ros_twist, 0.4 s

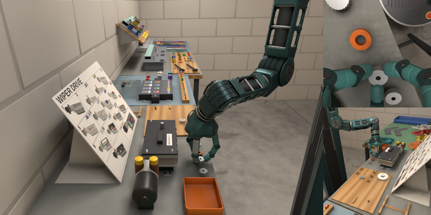R 275 220 874, -1 -1 -100, -84 55 0, 19, tips 0 -15 151, 16 9 152, -18 10 152. Base. Camera 124 873 1329, 36 -85 -39, -92 -39 -2

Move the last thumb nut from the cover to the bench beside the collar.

twist: {linear: {x: -0.002, y: -0.001, z: -0.017}, angular: {x: 0.00, y: 0.00, z: 0.00}}
gripper: {position: 0.004}
thumb: {thumb_x: 0.000, thumb_y: 0.000, thumb_z: 0.000}
index: {index_x: 0.000, index_y: 0.000, index_z: 0.000}
middle: {middle_x: 0.000, middle_y: 0.000, middle_z: 0.000}
cmd_vel: {linear: {x: 0.000, y: 0.000}, angular: {z: 0.000}}
